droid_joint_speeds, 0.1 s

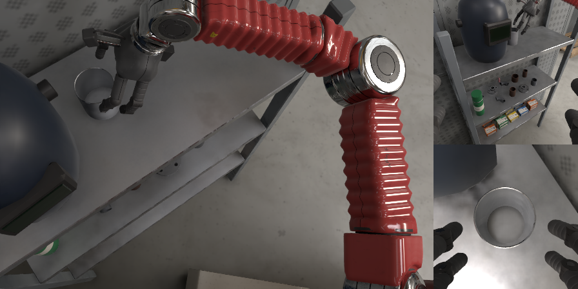R joints -50 100 69 89 -79 81 -98, 510 -534 497, 45 14 -88, 30 -95 0, 86, tips 19 -51 147, 18 51 147, -18 50 147, -18 -51 147. L joints 71 45 -25 111 -68 76 -101, 448 112 658, 19 -91 -37, -98 -21 0, 126, tips 18 74 147, 18 -74 147, -18 -74 147, -18 74 147. Torso joints 629. Camera 345 -240 1197, -5 -29 -96, -98 -16 10

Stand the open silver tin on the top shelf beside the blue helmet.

[0.23, 0.05, -0.50, 0.08, 0.00, -0.36, 0.03, 0.32, 0.000, 0.000, 0.000, 0.000, 0.000, 0.000, 0.000, 0.000, 0.000, 0.000, 0.000, 0.000, 0.02, -0.01, 0.00, 0.00, 0.00, 0.00, 0.02, 0.00, 0.000, 0.000, 0.000, 0.000, 0.000, 0.000, 0.000, 0.000, 0.000, 0.000, 0.000, 0.000, -0.005]
